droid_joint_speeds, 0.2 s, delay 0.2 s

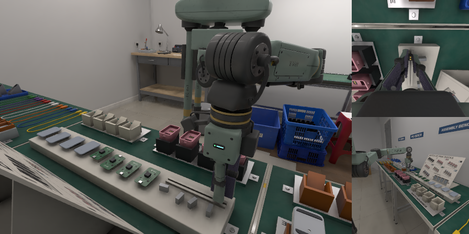R joints -56 101 83 88 79 97 70, 770 109 34, 0 0 -100, 98 -22 0, 10. Torso joints 619. Base. Camera 1068 118 309, -87 -29 -39, -32 95 1

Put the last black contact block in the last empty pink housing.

[-0.26, 0.17, -0.24, 0.27, -0.22, 0.17, -0.09, 0.94, 0.000, 0.000, 0.000, 0.00]
